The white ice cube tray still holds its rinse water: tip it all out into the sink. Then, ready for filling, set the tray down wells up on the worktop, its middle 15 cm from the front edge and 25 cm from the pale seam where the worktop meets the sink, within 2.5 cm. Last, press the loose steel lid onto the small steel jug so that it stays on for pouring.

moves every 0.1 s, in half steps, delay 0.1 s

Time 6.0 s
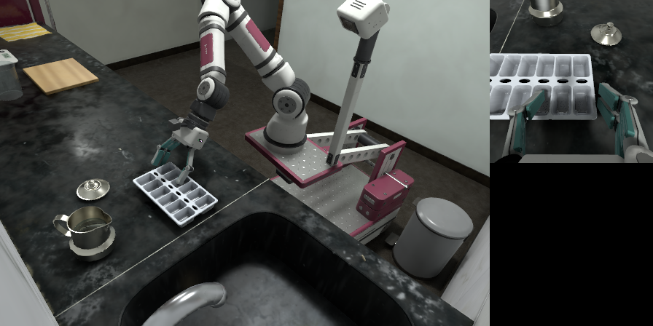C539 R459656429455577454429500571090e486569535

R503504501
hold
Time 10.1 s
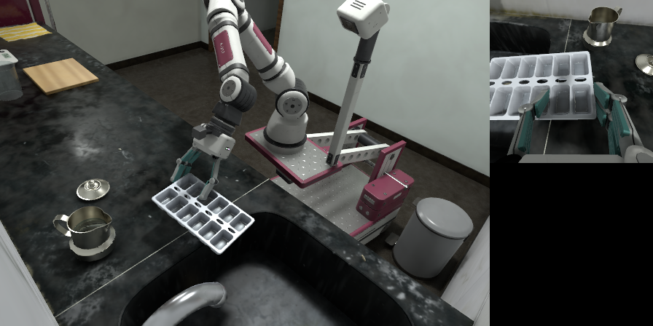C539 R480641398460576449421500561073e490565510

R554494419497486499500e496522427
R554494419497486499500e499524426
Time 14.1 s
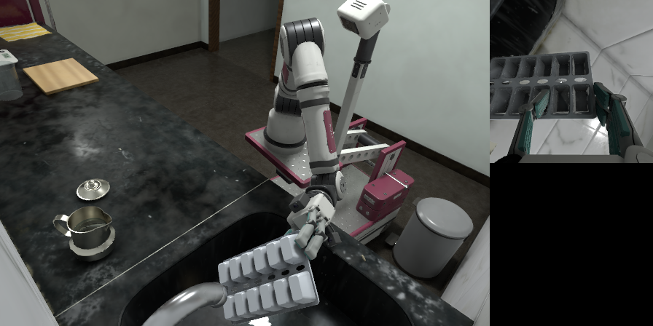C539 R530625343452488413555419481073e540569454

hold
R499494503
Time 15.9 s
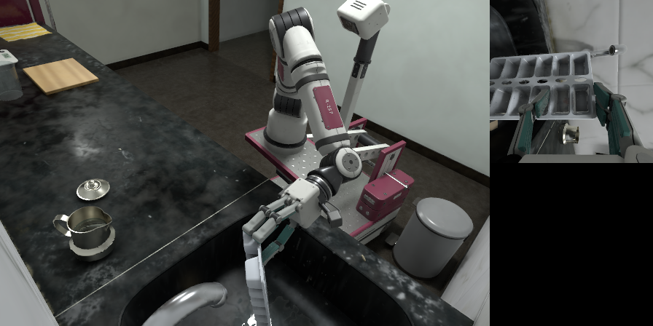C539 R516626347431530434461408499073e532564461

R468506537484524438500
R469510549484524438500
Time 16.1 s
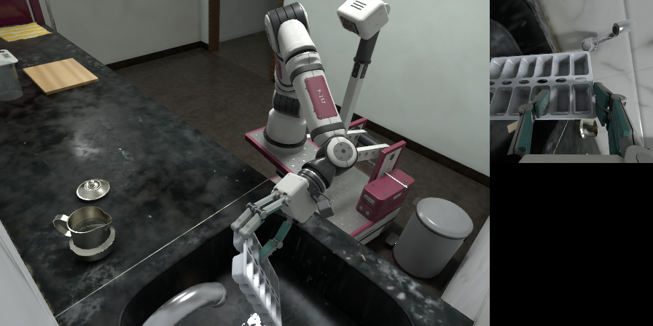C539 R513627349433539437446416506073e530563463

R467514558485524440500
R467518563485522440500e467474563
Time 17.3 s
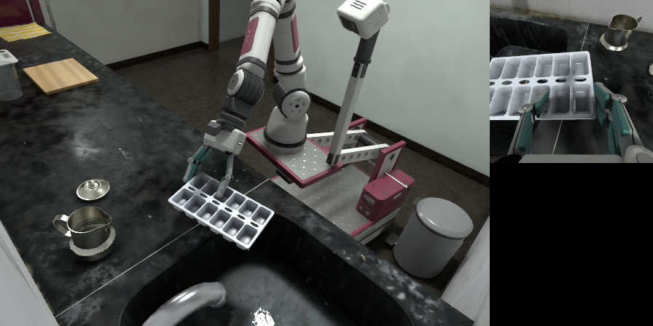C539 R485639404466576445415501553073e530545510

R468504571501508502500
R472502559500506500500
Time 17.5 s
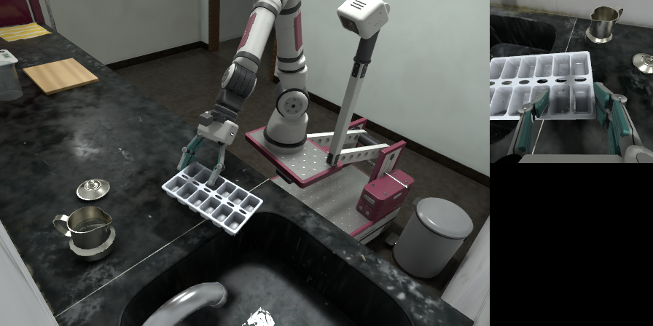C539 R481639411465576446416500555073e532545512

R475500555500506500500
R474500558500506500500
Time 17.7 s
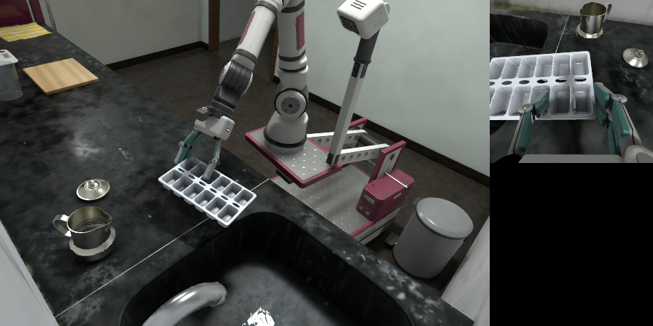C539 R478640417463576447418500557073e534544514

R476502557500506500500
R475502555
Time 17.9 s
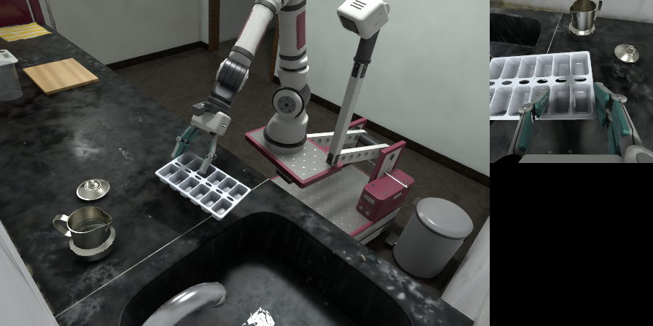C539 R475640423462576447419500559073e536544517

R475502555500504500500
R470504570502508499500e481506555
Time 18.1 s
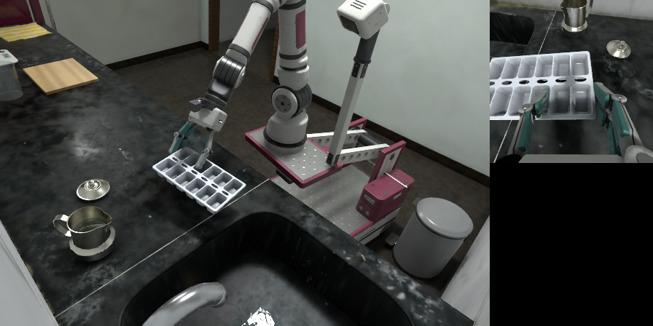C539 R472641428461576448420500560073e535544521

R459506593500510500500e477510574
R448506612499510498500e480514588
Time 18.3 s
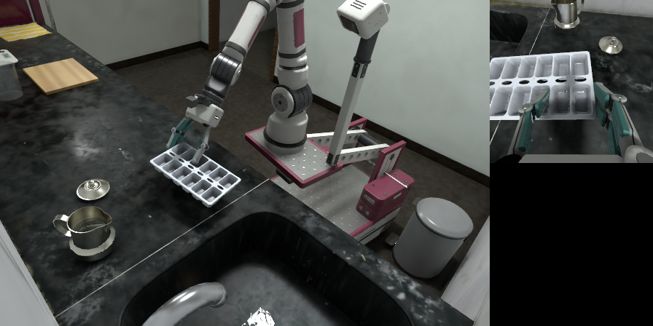C539 R468642438459576450422499563073e532545531

R447506614499510498500e481520591
R450512611500512500500e484524586
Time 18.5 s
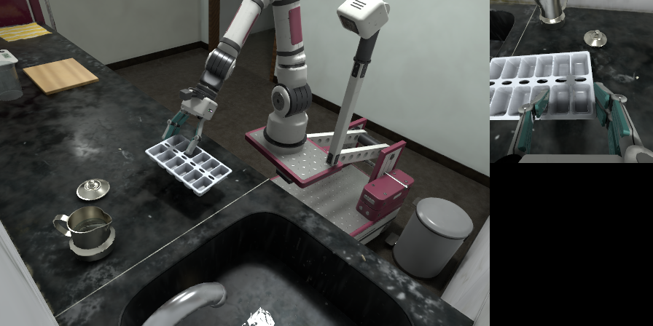C539 R462643450458576451424500565073e530547541

R455516601501510502500e489522570
R468524573500508500500e492514537
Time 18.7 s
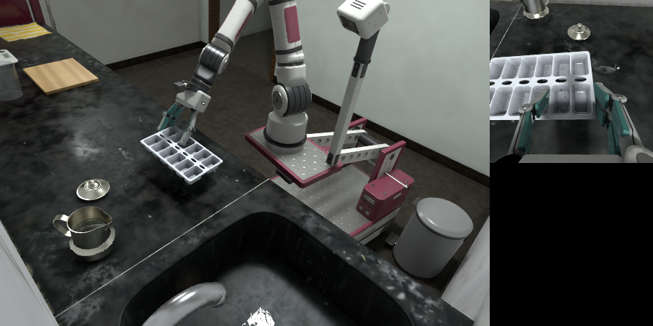C539 R457644459457576452426500568073e529548546

R484536539e492498488
R496540512e495484444
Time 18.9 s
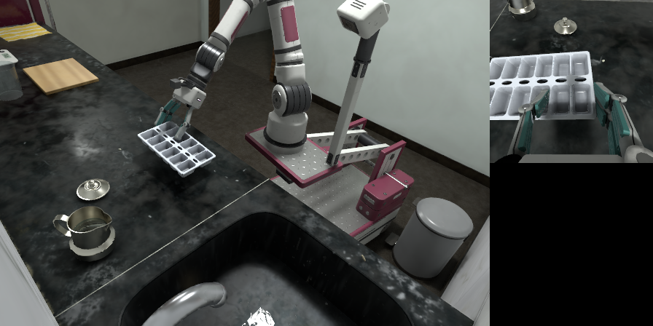C539 R453648468455576453428501570073e527550549

R501538504e499480426
R503528501e500486434
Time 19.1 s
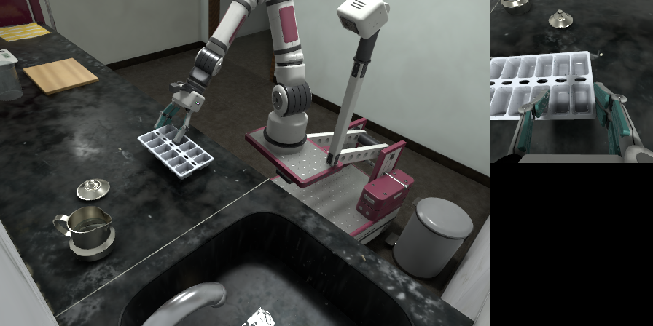C539 R452652469455576453429501570073e527549546

R503520501e503488444
R503510501506500504516e514486442
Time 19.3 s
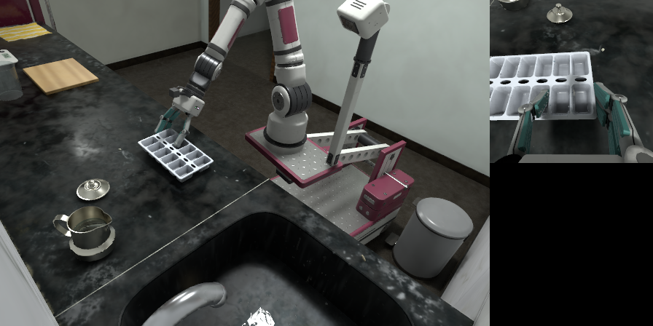C539 R452656469456576452429503570074e526548542

Re518486454
hold
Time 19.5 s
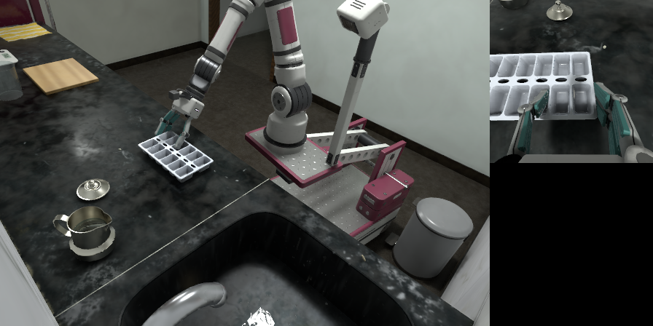C539 R452658469456576452429503570077e525548539

hold
hold
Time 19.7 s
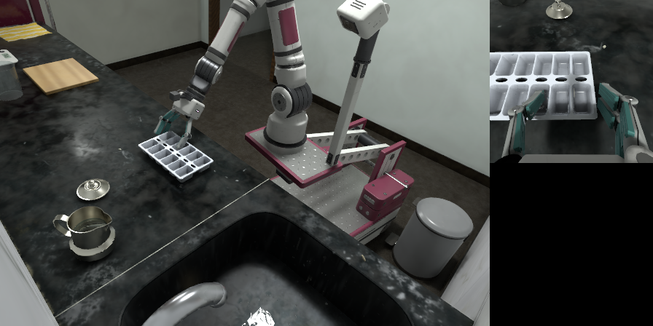C539 R452658469455576454429501570090e527547535

hold
hold
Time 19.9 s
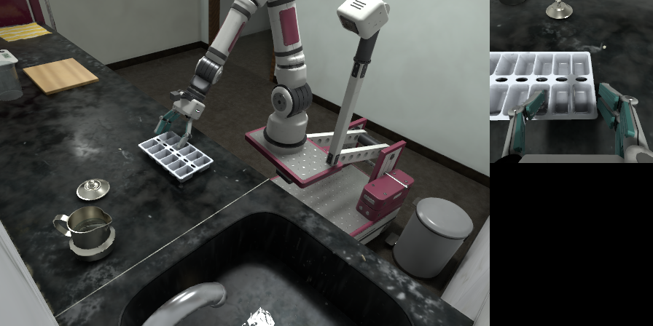C539 R452658469455576454429500570090e527546535

hold
R501482502
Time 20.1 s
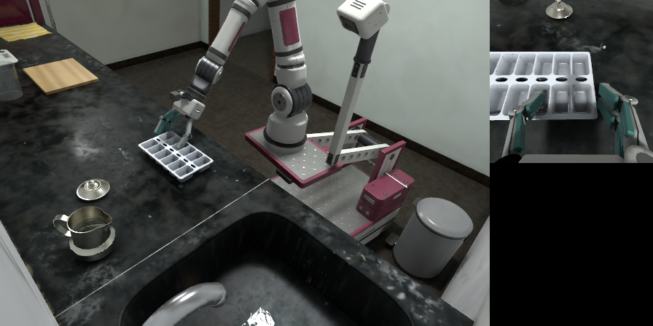C539 R452658469455576454429500570090e527546534

R500466500
R494450496
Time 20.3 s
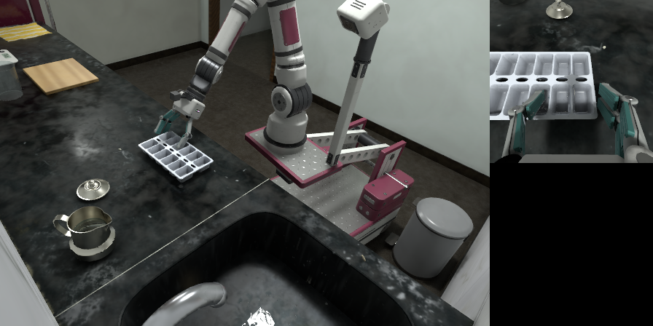C539 R452656469455576454429500570090e528547540

R488438483500500500500
R469440460501502497500
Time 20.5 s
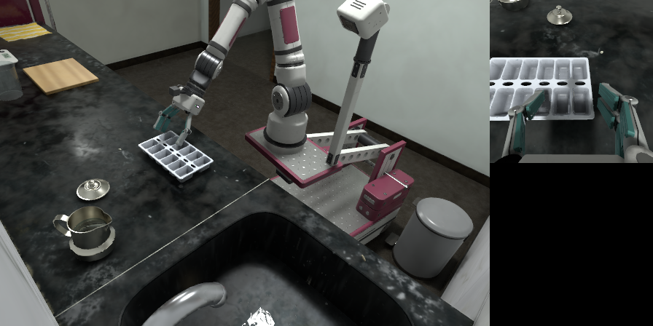C539 R452652468455576454429500570090e527549545

R452452436504506494495
R444464420504506494500
